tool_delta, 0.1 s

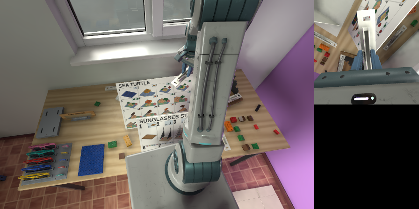R 147 555 548, -1 100 0, -75 0 66, 20. Base. Head -14 57. Camera 871, 0 84 54, 100 0 0

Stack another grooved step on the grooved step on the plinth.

R468457516500500510481 B500500500
